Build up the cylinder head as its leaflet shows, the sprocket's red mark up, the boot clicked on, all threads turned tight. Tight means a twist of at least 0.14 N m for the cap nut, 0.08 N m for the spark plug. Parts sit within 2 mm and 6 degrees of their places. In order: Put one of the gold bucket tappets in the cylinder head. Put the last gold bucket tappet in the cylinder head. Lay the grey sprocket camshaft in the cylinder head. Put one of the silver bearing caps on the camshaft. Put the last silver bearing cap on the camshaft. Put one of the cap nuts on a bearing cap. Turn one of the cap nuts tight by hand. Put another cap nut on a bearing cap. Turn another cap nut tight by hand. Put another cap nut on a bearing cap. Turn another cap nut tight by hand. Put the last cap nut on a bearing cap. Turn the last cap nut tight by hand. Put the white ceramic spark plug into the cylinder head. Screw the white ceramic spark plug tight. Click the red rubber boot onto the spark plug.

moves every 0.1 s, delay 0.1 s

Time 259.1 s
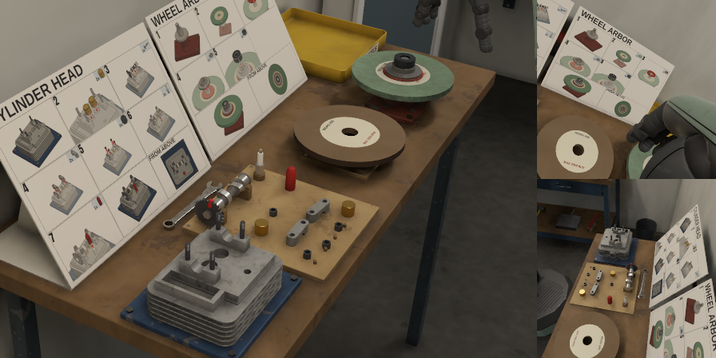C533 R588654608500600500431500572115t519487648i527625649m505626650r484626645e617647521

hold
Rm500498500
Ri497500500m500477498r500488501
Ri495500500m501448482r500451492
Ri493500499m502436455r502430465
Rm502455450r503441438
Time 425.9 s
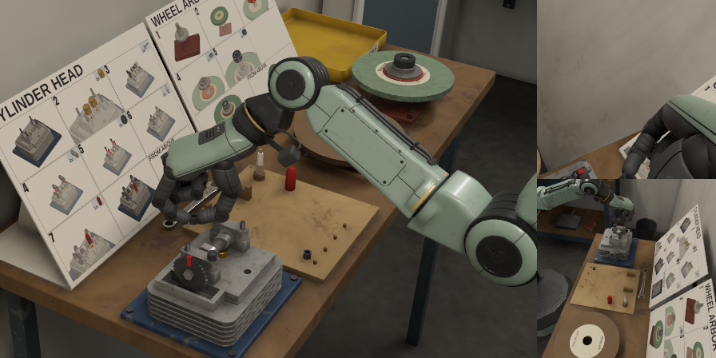C533 R482693512491600499401491494001t522541628i525568631m508554576r487552568e586665475

R497516498
R500513500500499500500
R501507500
R500502500
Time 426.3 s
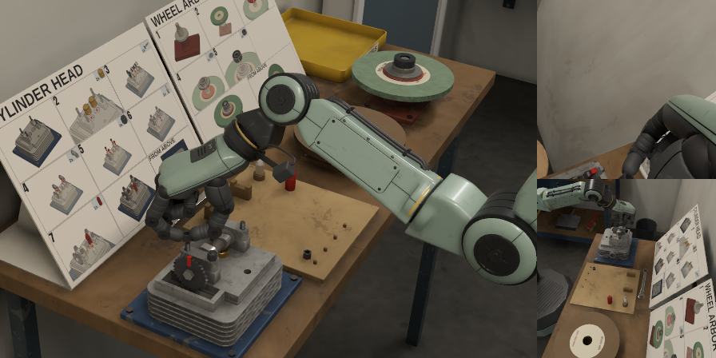C533 R480699511492600498401491489001t522541628i525568631m508554576r487552568e585665475

hold
hold
Rt502505499
R501501500499499502500i501495497
R502502500499499503500t501504499
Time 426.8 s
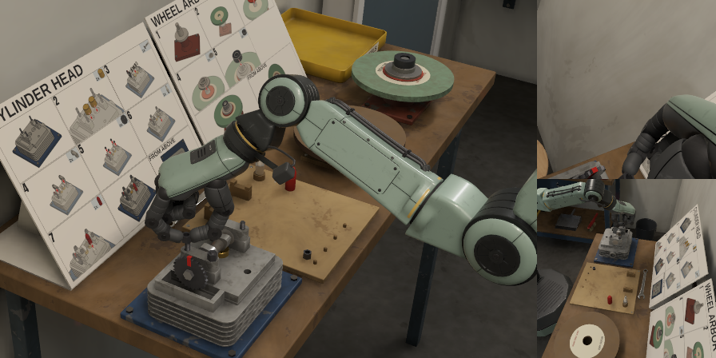C533 R480699511491600498401491489001t522541628i525568631m508554576r487552568e585665475

R502503500i501496497
R501503500500500501500t500504498
R500504500i500496498
R500504499
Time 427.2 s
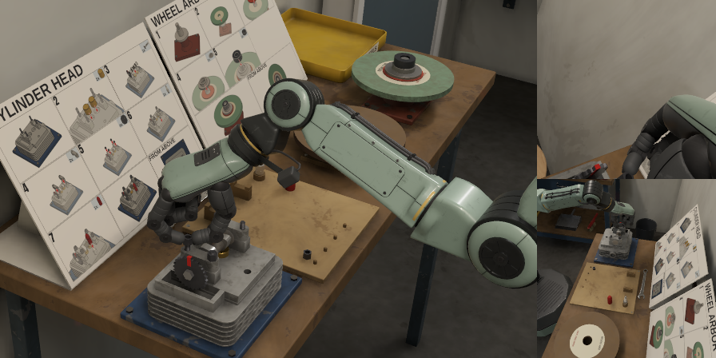C533 R481700511488599497401488488002t523541629i525568630m508554576r487552568e587666475

R500504499t501503499m500500501
R500504500
hold
Rr500499501
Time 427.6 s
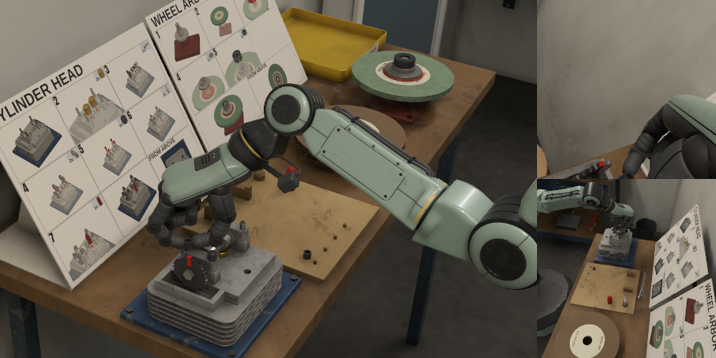C533 R481702511488599497401488488002t523541628i524568631m508554577r487552568e587666474

hold
Rm500499501
Ri500497499
Rt500501500i500499500m500501500
R500500500t500499500i500501500m500501499
hold
Rt500499500
Rt500499500i500501500
R500499501500499499500t500497500i499502500
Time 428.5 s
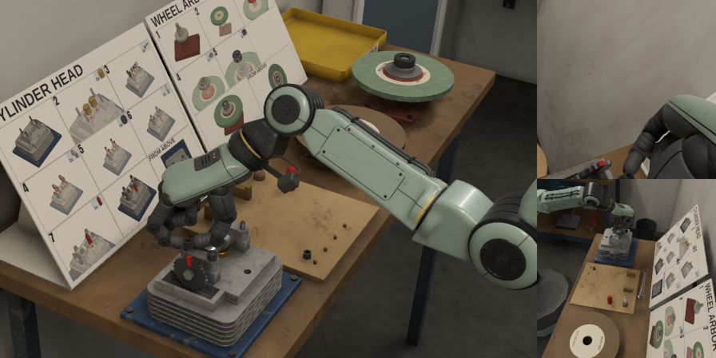C533 R481702511488599497401488488004t523539629i524570631m508554577r487551569e587666474

R499498506501493498500i499503500
R497498510502487496500t500499500i500502500
R491498504501484497500t500501500i500502500m500499506r500499505
R488498496500484499500t500502500m500500507r500498507
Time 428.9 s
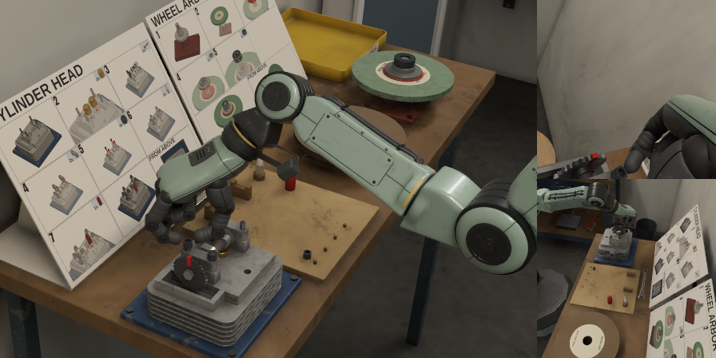C533 R479701513493600497405492471007t523537628i524573631m508554578r487550570e580661480

R495499491500490500500m499500507r500498508
R505499488m499499506r500499505
R507500484t502503499
R505500483500500500500m500500502r500500501
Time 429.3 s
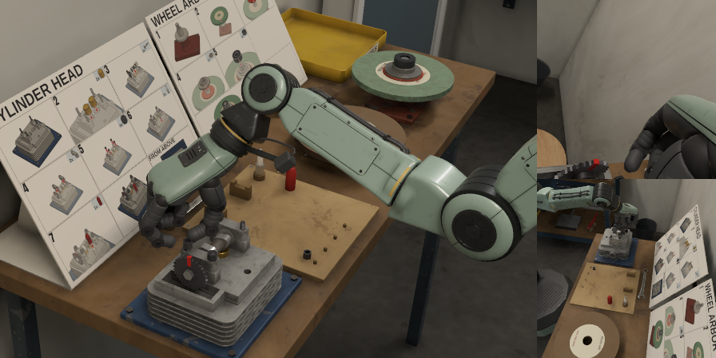C533 R479701510493600497407492463009t519536630i524574631m508553586r487549578e579660481

R509501495t505505498m500500501
R514502510t504506498
R510503513t501503500
R502501510t499500500m500500501r500500501
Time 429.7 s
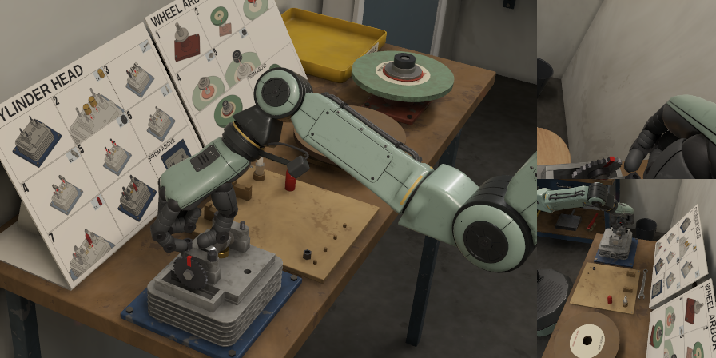C533 R483701509493600497408492462005t524540628i524575631m508553588r487549578e582663479

R499501513i500497499
R497501514t499498500
R488500506i500494497
R481498495i500494497
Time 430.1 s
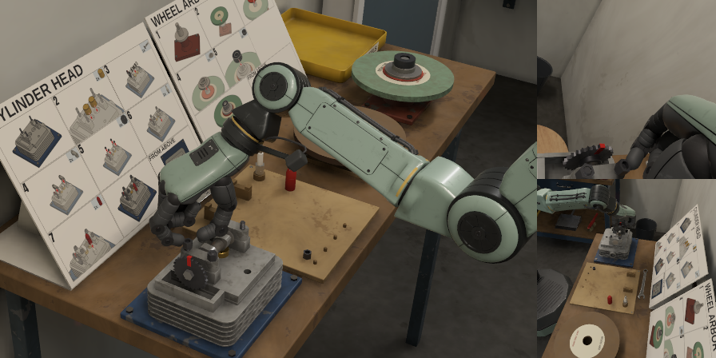C533 R482702514493600497408493462006t523539628i524576631m508553588r487549579e581661481

R490498487i500498499m500500501
R502499485i500500501
R506501484i500501501
R506501483t506503500
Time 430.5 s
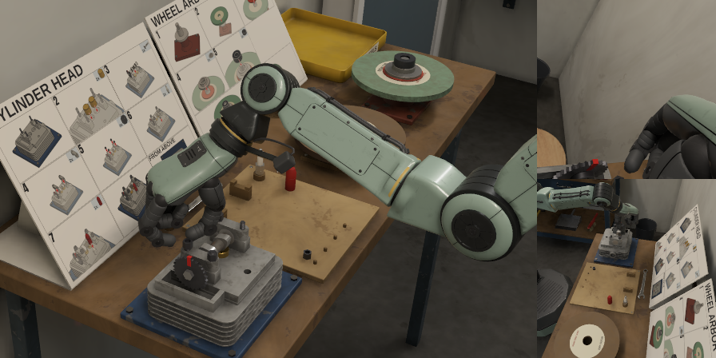C533 R479701510493600497407493463008t517536629i524573631m508552589r487549579e579661480

R511503492t507504499
R514503507
R509502512r500500501
R501501511t499500500
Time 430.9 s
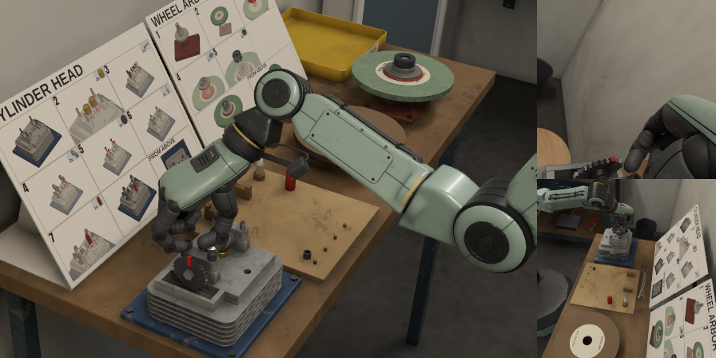C533 R483702509493600497408492463005t524540629i524574631m508553589r487549579e582663479

R499501514
R498501516
R489500507t499499500i500495498
R481498494i500494498
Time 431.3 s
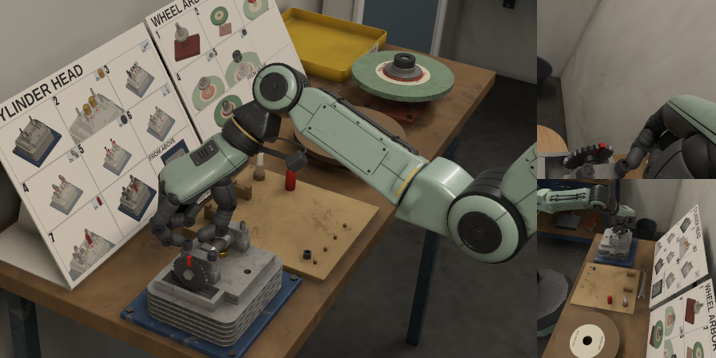C533 R482702514493600497408493463006t523540629i524576632m508553589r487549580e581661481

R489498487i500498499
R502499486i500501500
R506500484i500501500
R506501483t506502500
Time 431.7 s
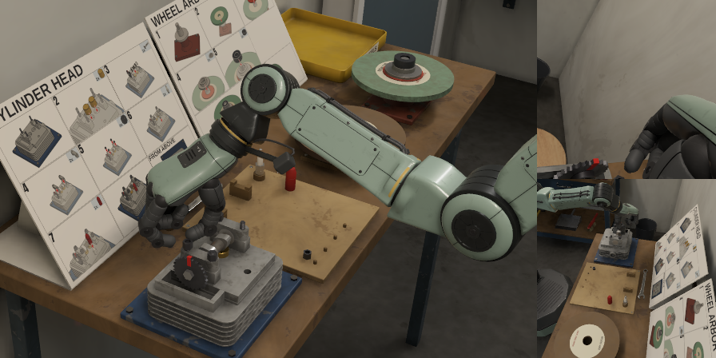C533 R479701511493600497407493463008t517536629i524573630m508553589r487549580e579660481

R510502493t507504499
R514503507t505505498
R509502512t501502499
R502501511t499500500
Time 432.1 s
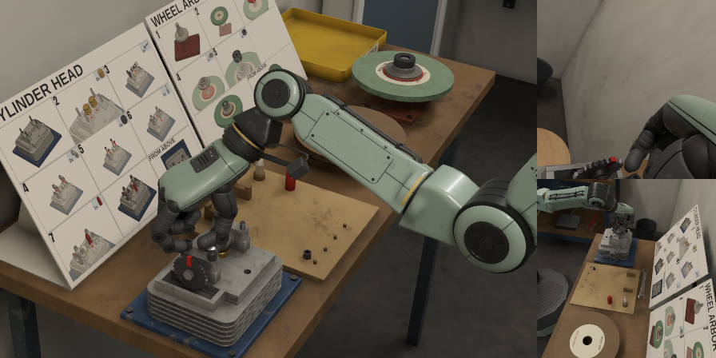C533 R483702509493600497408492463005t524540628i524574630m508553589r487549580e582663479

R499500514t498499500
R497501515i500497499
R488500507i500494498
R481498495
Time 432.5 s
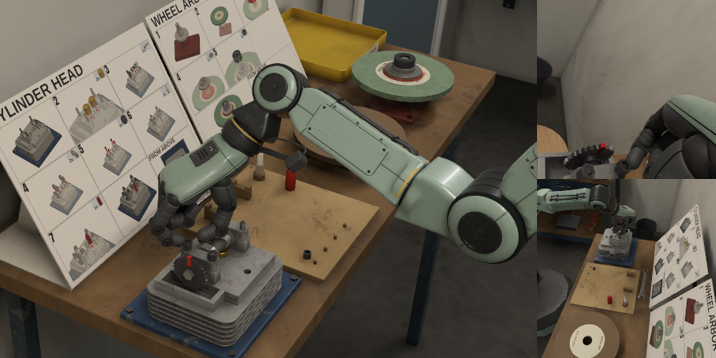C533 R482702514493600497408493463006t522539628i524576631m508553589r487549580e581661481

R490498488i500498500
R502499486i500500501
R506500483t502501500i500501500
R507501483t506502500
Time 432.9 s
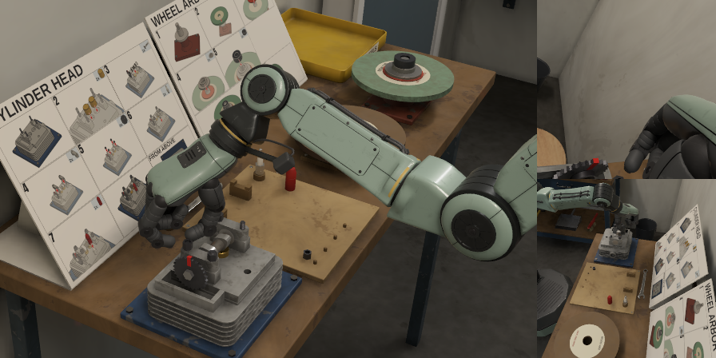C533 R479701510493600498407493463008t516536629i524573631m508553589r487549580e579661480

R511503493t508504499
R514503507t506505498
R509502512t501502499
R502501511t499500500
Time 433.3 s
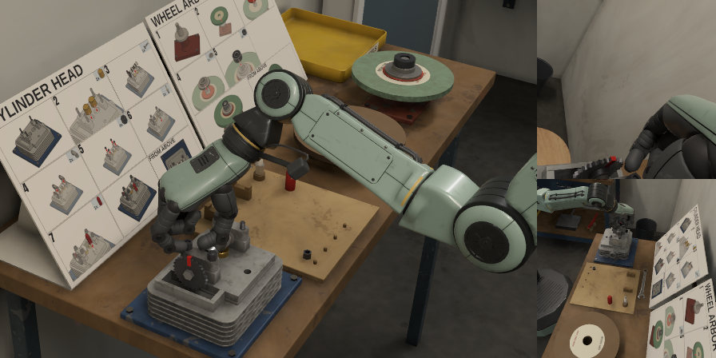C533 R483702509493600497408492463005t525540628i524575630m508553589r487549580e582663479

R499500514t498499500
R497501515i500496499
R488500506
R481498494i500494499
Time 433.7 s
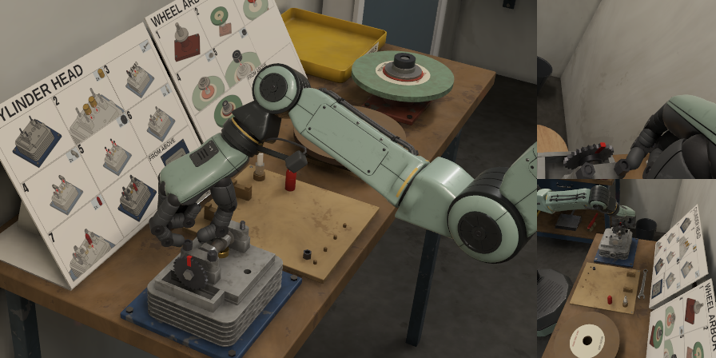C533 R482702514493600497408493463006t523539628i524576631m508553589r487549580e581661481

R490498488i500498500
R502499486i500501500
R506501484i500501500
R504500484t503504499
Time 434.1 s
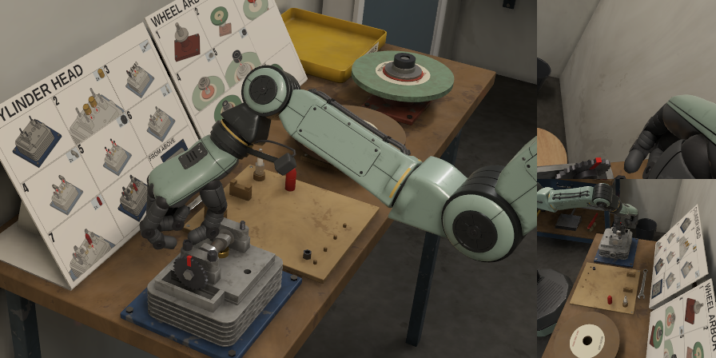C533 R479702510493600497407493463008t520536630i524573631m508553589r487549580e579661481

R509501495
R513502509t503506498
R509502513t501502499
R502501510
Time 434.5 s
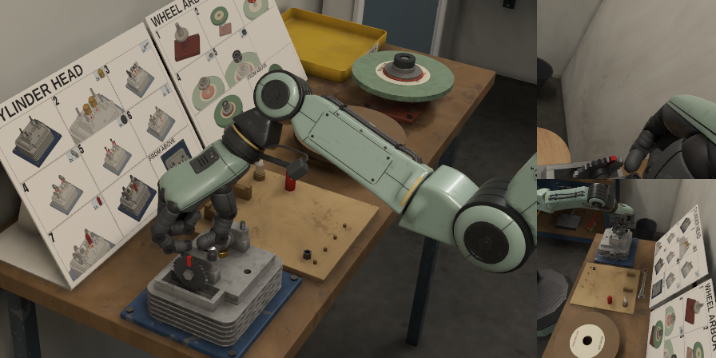C533 R483702509493600497408492463004t523540628i524574631m508553589r487549580e582663479

R499501513t499499500
R499501514t499499501
R497500503i500495498
R495500489i501494498
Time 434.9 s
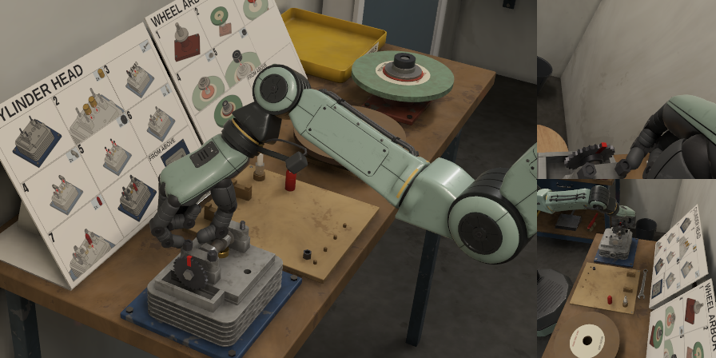C533 R482702514493600497408493463006t523540629i523577632m508553589r487549580e581661481

R497500487i501495498
R499499493
Ri500499499
Ri500501501
